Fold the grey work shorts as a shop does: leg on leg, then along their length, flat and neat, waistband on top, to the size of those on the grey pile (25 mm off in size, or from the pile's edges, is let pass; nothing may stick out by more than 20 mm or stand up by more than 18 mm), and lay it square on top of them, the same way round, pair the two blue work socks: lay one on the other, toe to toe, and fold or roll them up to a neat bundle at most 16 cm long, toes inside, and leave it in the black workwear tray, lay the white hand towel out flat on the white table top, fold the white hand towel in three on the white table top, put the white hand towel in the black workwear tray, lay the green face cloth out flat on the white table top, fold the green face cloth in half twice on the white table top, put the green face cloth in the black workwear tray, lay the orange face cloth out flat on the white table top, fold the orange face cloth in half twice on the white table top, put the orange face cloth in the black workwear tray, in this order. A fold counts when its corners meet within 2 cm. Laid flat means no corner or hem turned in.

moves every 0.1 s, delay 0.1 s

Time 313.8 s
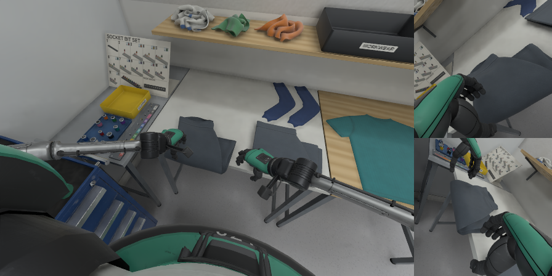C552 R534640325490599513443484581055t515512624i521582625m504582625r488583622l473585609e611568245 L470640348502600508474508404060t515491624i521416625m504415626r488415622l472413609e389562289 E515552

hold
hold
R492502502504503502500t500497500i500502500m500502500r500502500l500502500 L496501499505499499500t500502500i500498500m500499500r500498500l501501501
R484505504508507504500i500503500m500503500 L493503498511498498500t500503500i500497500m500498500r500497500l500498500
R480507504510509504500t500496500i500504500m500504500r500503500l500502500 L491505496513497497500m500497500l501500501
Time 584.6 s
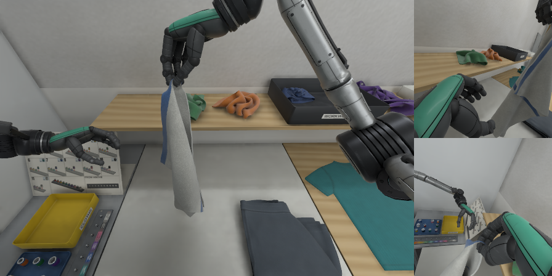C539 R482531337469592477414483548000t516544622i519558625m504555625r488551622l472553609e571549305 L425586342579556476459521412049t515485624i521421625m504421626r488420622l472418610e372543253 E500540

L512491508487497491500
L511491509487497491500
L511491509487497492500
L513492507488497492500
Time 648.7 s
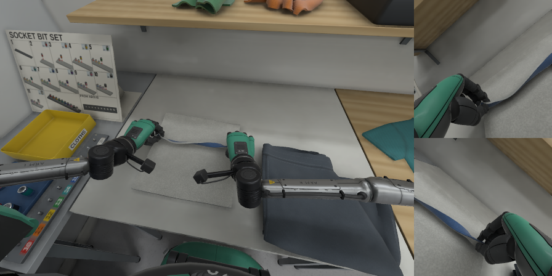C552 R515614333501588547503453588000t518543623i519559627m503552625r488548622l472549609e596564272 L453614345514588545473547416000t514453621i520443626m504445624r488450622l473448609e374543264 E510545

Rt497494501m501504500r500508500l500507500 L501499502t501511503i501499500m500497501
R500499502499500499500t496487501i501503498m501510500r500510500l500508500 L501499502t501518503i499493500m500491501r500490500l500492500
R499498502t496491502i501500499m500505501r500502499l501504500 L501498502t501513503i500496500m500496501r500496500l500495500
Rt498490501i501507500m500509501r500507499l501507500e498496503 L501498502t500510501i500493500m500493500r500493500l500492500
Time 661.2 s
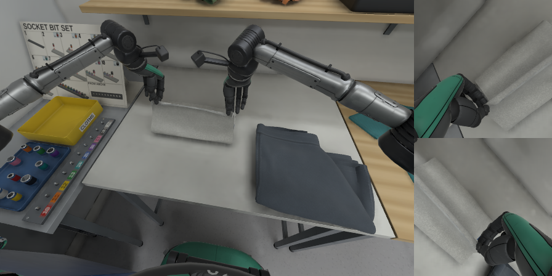C552 R514594355499595469503531595000t517544622i517558626m504556624r487551622l472554609e578549289 L452594370491595471471469409000t516456622i516441625m504442625r488447622l472445609e396550295 E510545

R504511517496500500500 L503509518497500501500
R503514515497500500500 L502513515497500501500
R503516512498500500500 L502515513498500501500
R503517511498500499500 L502516513498500501500
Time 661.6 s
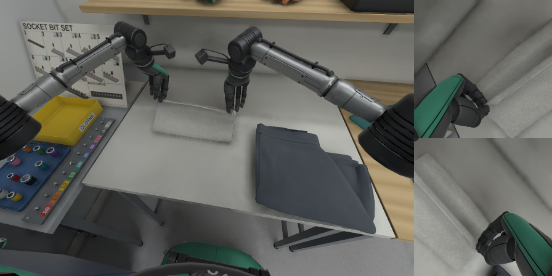C552 R515599362498593464502536593000t517544622i517558626m504556624r487551622l472554609e571549291 L453599378489593465471463412000t516456622i516441625m504442625r488447622l472445609e405551301 E510545

R503517511498500499500 L502516513498500501500
R503517512498501500500 L501516513498500501500
R503517512497501500500m500491496 L501516512498500501500
R502517512 L502516513498500502500
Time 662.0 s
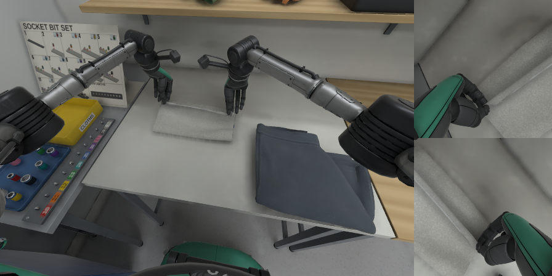C552 R516606367498591460503540591000t517544622i517558626m504556624r487551622l472554609e564550292 L454606383488591461471459413000t516456622i516441625m504442625r488447622l472445609e413553305 E510545

R502515510498500499500 L501513511
Rl500499500 L501506506
R501502501 L500501501500499500500
hold
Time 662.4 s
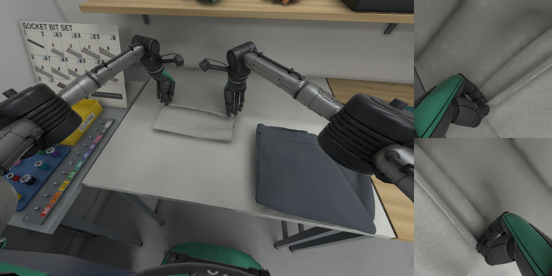C552 R516610370498590457503543590000t517544622i517558625m503555624r487551622l472553609e556550293 L455611387487590459472457414000t516456622i516441625m504442625r488447622l472445609e421553308 E510545

hold
hold
hold
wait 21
R501501502 L501500502
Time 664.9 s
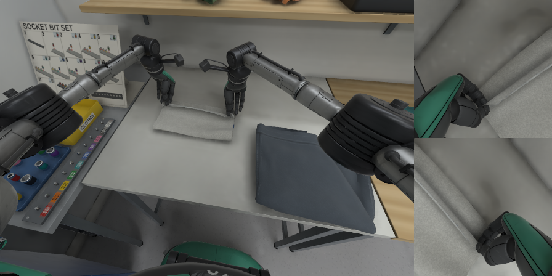C552 R516610370499590457503543590000t517544622i517558625m503555624r487551622l472553609e556550293 L455611387487590459473457414000t516456622i516441625m504442625r488447622l472445609e421553308 E510545

R500503505e490494502 L502501504
R500503507e485492502 L502502506
R500502507e484493502 L502502506499501500500
R499503507 L502501505
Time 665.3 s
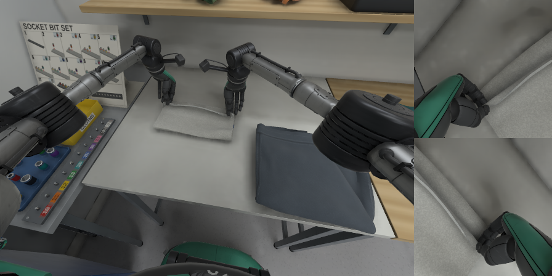C552 R516612372499590457503543590000t517544622i517558625m503555624r487551622l472553609e552548294 L456612388487590459473457414000t516456622i516441625m504442625r488447622l472445609e423553309 E510545

R500502506500500500500t503531483 L503501504
R499500503501500500500t502523489i503482493m501494498r500502500l500502500 L501500502501500500500t503478489i504518494m500508497r500499500l500499500
R499499499502500500500t500505498i504492497m501500500r500506500l500506500 L501499500502500500500t500496498i504508498m500502499r500495500l500495500
R500499497502500500500t498491502i503501500m501504501r500508500l500508500 L500499498502500500500t499508502i503501500m500498500r500493500l500493500
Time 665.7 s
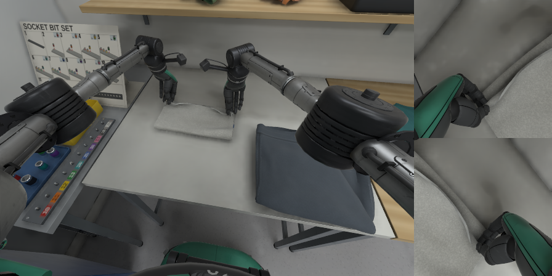C552 R516613374499590457503543590000t517544622i517558626m503555624r487551622l472553609e546547294 L456612390487590459472457414000t516456622i517441625m504442625r488447622l472445609e427552310 E510545

R501499498502500500500i502500500m501503501r500506500 L500498498502500499500t496510502i501500500
R500499498502500500500t496486502i501505500m500508501r500507500l500507500 L499498498503500499500t497513502i501496500m500493501r500494500l500494500
R500499498502500500500t498493501i501503500m500503501r500503500l500503500 L499499498503500499500t498508501i500497500m500497501r500498500l501497500
R500499497502500500500t500493500i500507500m500506500r500506500l500506500 L499499498502500499500t500506500i500494500m500495500r500495500l501494500
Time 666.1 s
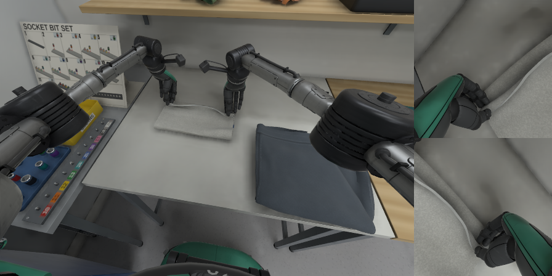C552 R516612374499592460503540592009t515535624i521559626m504559625r487560622l472561609e552548294 L456612390487592462471460413011t515466624i521441625m504440625r488440622l472438609e423553309 E510545

R500499497502500500500i500504500 L500499498r500496500
R500499498r500504500l500504500 L500499499501500500500l500497500
Ri500501500
hold
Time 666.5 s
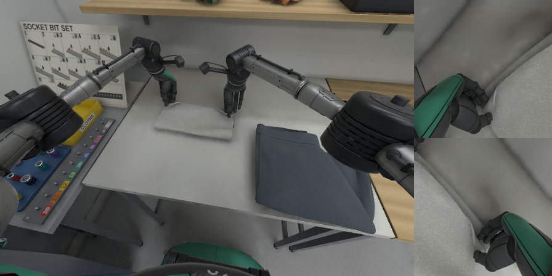C552 R516612373499593463503537593022t515528624i521565626m504565625r487565622l472567609e556549293 L456612389488593464471462412022t515472624i521435625m504435625r488435622l473432609e420554308 E510545

hold
R500498499502500500500t500498500i500503500m500503500r500502500l500503500 L499498498502500499500t500503500i500497500m500497500r500497500l500497500
R500497498504500500500 L499497497504500498500
R500496497505500500500t500494500i500506500m500506500r500506500l500506500 L498497497504500498500t500506500i500494500m500494500r500494500l500494500
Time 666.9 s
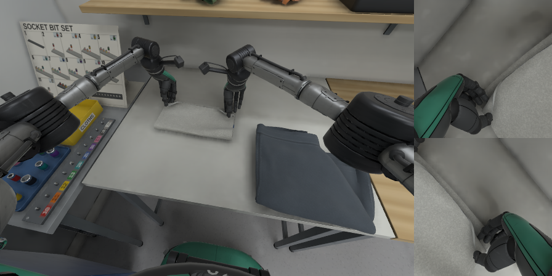C552 R516612373499594465503535593024t515527624i521566626m504567625r487567622l472569609e558549293 L456611389489594467471465411024t515473624i521433625m504433625r488433622l473431609e419554307 E510545

R500496497505500500500t500497500i500502500m500502500r500502500l500502500 L499497497504499498500t500503500i500498500m500498500r500498500l500498500
R500497497505500500500t500493500i500506500m500506500r500507500l500506500 L499497498504499498500t500507500i500493500m500493500r500493500l500493500
R500497497505500500500t500498500i500502500m500502500r500502500l500502500 L499498498504500499500t500502500i500498500m500498500r500498500l500498500
R501498497506500500500t500494500i500506500m500506500r500506500l500506500 L498499498506500498500t500505500i500495500m500494500r500495500l500495500
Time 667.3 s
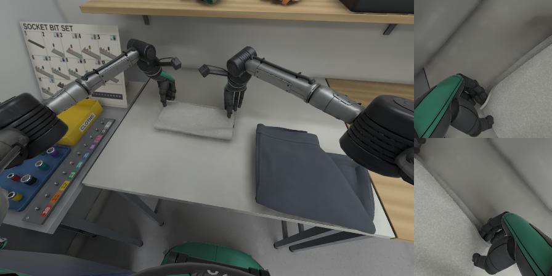C552 R516610372499596472503528596035t515522624i521572626m504572625r487573622l472575610e564550292 L455610388492596472471471409036t515479624i521427625m504428625r488427622l473425609e414555305 E510545

R502500498508500500500t500498500i500502500m500502500r500501500l500501500 L498500498508500497500t500502500i500498500m500498500r500498500l500498500
R501501498509500500500t500496500i500504500m500504500r500504500l500504500 L499501498509500497500t500504500i500496500m500496500r500496500l500496500
R501500497509500500500i500501500m500501500r500502500l500502500 L500500498509500497500i500498500m500498500r500498500l500498500e483500490
R501500497509500500500t500497500i500503500m500503500r500503500l500503500 L499500498509500497500t500503500i500497500m500497500r500497500l500497500
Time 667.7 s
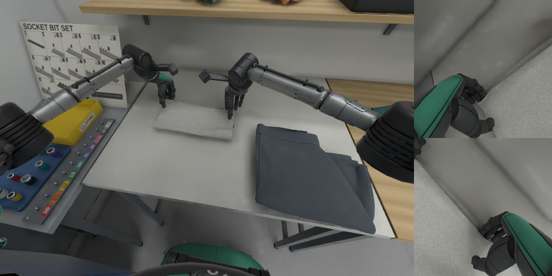C552 R516610372499599484503516599043t515518624i521576626m504576625r487576622l472578610e571551290 L455611388495599484470483406043t515482624i521424625m504424625r488423622l473421609e407557301 E510545

R501501497508500500500 L499500498508500497500
R500501498505500500500t500498500 Lm500499500
hold
L500500500
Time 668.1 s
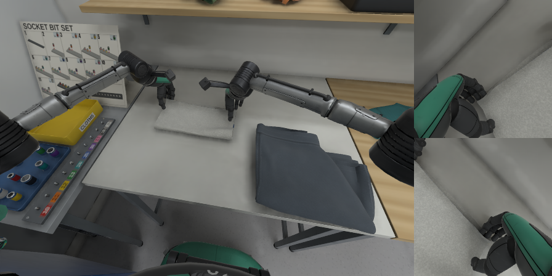C552 R517611371500600494503506600048t515516624i521578626m504578625r487578622l472580610e576553288 L455610388498600493470493405048t514484624i521422625m504422625r488421622l473419609e402557297 E510545

L500500500500500500500
Lt501501500
R500499503r500501500l501501500 L501499503
R501498509e493495504 L502498508
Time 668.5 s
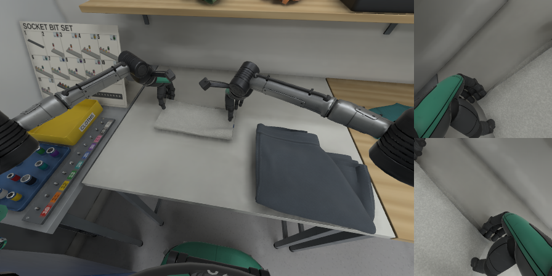C552 R517611371500600494503506600048t515515624i521578626m504578625r487578622l472580610e576553288 L455611388498600493470493405048t515485624i521421625m504422625r488421622l473419609e402557297 E510545

R501497514t500499500i500501500m500501500l500501500 L503498512t500501500i500499500m500499500r500499500l500499500
R501497514499500500500 L504498513
R501494511t500498500i500502500m500502500r500502500l500502500 L503494511t500502500i500498500m500498500r500498500l500498500
R500485509t501500500i500501500m500501500r500501500l500500499 L504485507t500501500i500499500m500499500r500499500l500499500
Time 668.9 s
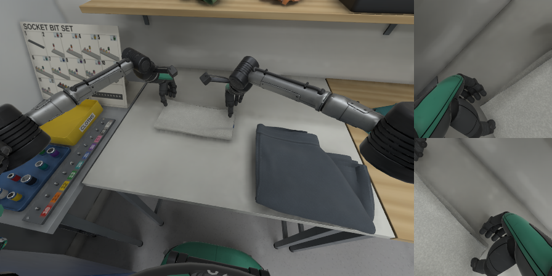C552 R517610377500600492503508600049t514515624i521579626m504579625r487579622l472581610e572551290 L456610393498600493470492405050t515485624i521421625m504421625r488420622l472418609e406557300 E510545

R499479506t501498500i500502500m500502500r500502500l500502500 L504479503501500500500t500502500i500498500m500498500r500498500l500498500
R498479505 L504479502
R499485504t500498500l500502500 L503484502
R499493502 L502493501
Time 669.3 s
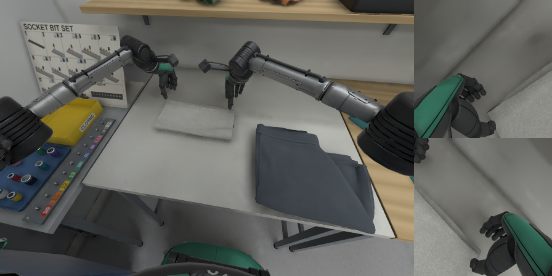C552 R517602380499600493503507600053t515513624i521581626m504581625r487581622l472584609e570548292 L458602395498600494469494405053t515487624i521419625m504419625r487418622l472416609e407555302 E510545

hold
hold
hold
hold
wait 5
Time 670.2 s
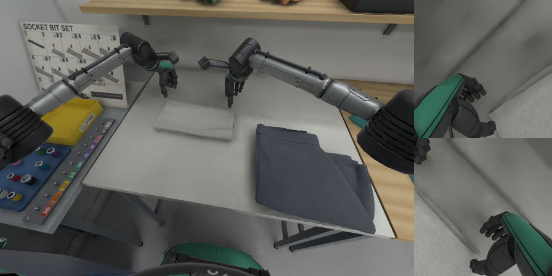C552 R517601380500600493503507600054t515512624i521581626m504581625r487581622l472584609e570547292 L458601395498600494469493405054t515487624i521419625m504419625r487418622l472416609e408554302 E510545

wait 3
Rt500501500i500499500m500499500r500499500l500499500
R502503498496500500500t500502500r500496500l500496500
R503508497491501500500t500510499i500496499m500498499r500494500l500494500
R503510497489501500500t500502500i500498500m500498500r500498500l500498500
R502509497490501500500t500506500i500493500m500493500r500495500l500495500
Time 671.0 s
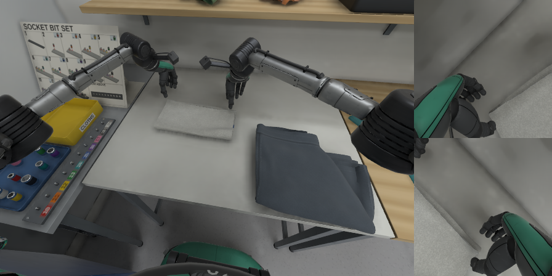C552 R517604379499599484504516599047t515517624i521578625m504580625r487577622l472579609e567548292 L458601395498600494469493405054t515487624i521419625m504419625r487418622l472416609e408554302 E510545

R503509498490502500500i500490500m500489500r500495500l500495500
R504510498490502500500i500495500m500490500
R502510498492501501500t500503500i500495500m500495500r500494500l500495500
R501509499495500500500t500503500i500497500m500497500l500495500
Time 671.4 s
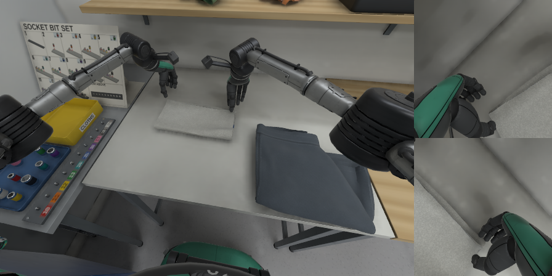C552 R519608377498595469506531595035t515521624i521571625m504569625r487572622l472574609e560548293 L458601395498600494469493405054t515487624i521419625m504419625r487418622l472416609e408554302 E510545

R500509500496500500500t500503500
R500509499496500500500t500504500m500499500
R500506499i500498500
Rt500509498i500495499m500497499r500494500l500494500
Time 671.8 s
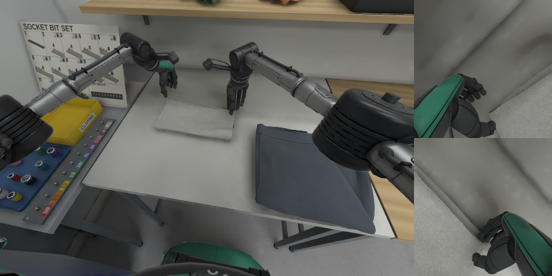C552 R519612376498593463506537593028t515524624i521568625m504567625r487568622l472570609e553548294 L458601395498600494469493405054t515487624i521419625m504419625r487418622l472416609e408554302 E510545

Rt500501500i500499500m499500500r500499500l500499500
Ri500501500m500501500r500501500l500501500
Ri500501501m500501501r501500500l501500500
R500500500i500501500r500498500l500498500
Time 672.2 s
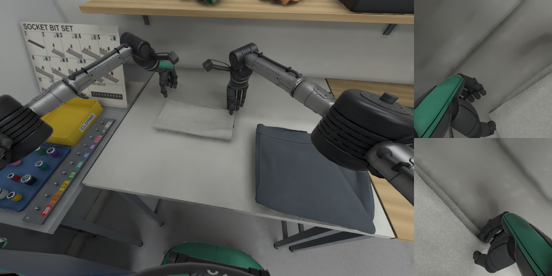C552 R519612376498593463506537593025t515527624i521566625m504567625r487567622l472569609e552548294 L458601395498600494469493405054t515487624i521419625m504419625r487418622l472416609e408554302 E510545

R500502500501500500500t500507498i500496499m500498499r500495500l500495500
R500503499502501501500t500502500i500497500m500497500r500497500l500498500
R501503499502501501500t500504500i500496500m500495500r500498500l500498500
R501502499502500500500
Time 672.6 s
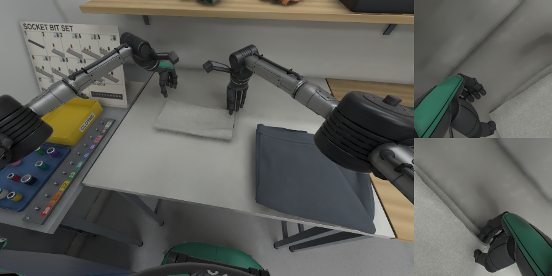C552 R519613376497594465507535593020t515530623i521563625m504565625r487563622l472565609e554549294 L458601395498600494469493405054t515487624i521419625m504419625r487418622l472416609e408554302 E510545

Rt500503501
R500500500t500508498i500495499m500498499r500495500l500495500
Rt501519494i499489497m500495498r500494500l500494500
Rt500502500i500498500m500497500r500498500l500498500
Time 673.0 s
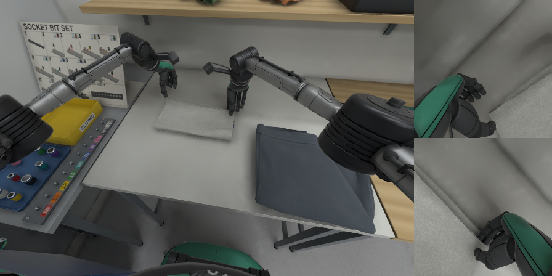C552 R519614376497594466506534594010t515535623i521559625m504561625r487560622l472562609e556550293 L458601395498600494469493405054t515487624i521419625m504419625r487418622l472416609e408554302 E510545

Rt500502500i500501500m500499500r500498500l500498500
R500500499t501509497i500496498m500498499r500498500l500498500
Rt502516494i499492497m500496498r500497500
Rt503520491i499489496m500494498
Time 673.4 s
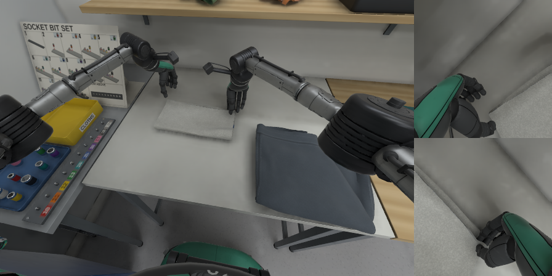C552 R519614376497594466506534594001t516541622i521557624m504558624r487556622l472558609e556550293 L458601395498600494469493405054t515487624i521419625m504419625r487418622l472416609e408554302 E510545

Rt503521490i499488496
R500500500t504526486i499484494m501494498r500499500l500499500
Rt504527485i499483493m501494498r500498500l500498500
R500500499t505528484i500482492m501493497
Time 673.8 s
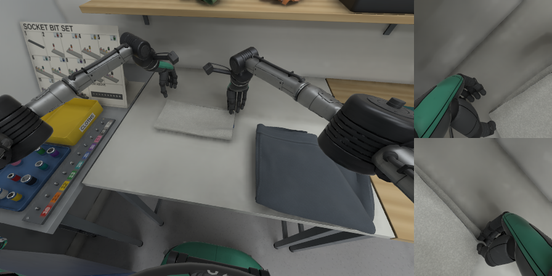C552 R519614376497594466506534594000t515544622i520557624m504554623r487555622l472557609e556550293 L458601395498600494469493405054t515487624i521419625m504419625r487418622l472416609e408554302 E510545

Rt505528484i501481492r500498500l501498500
hold
R500500500t504528484m500493497l500498500
Ri492487494m500492497r500499500
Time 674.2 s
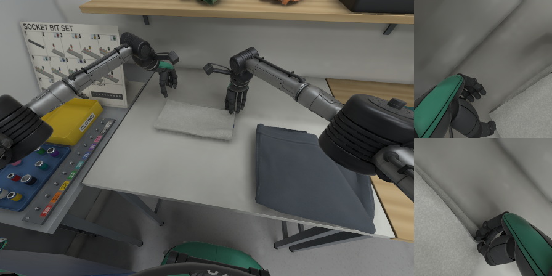C552 R519614376497594466506534594000t516546621i528551623m505555623r487553622l473555609e556550293 L458601395498600494469493405054t515487624i521419625m504419625r487418622l472416609e408554302 E510545

Rm500491497
Ri494486494r500499500
Ri499483492
Rt506527485r500499500l500499500
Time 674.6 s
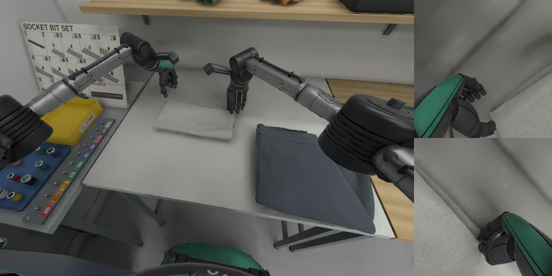C552 R519614376497594466506534594000t514547621i523554624m504555624r487552622l472554609e556550293 L458601395498600494469493405054t515487624i521419625m504419625r487418622l472416609e408554302 E510545

Rm500490496r500499500
hold
Rt509528484i503481491r500499500
Rl500499500
Rm502488494
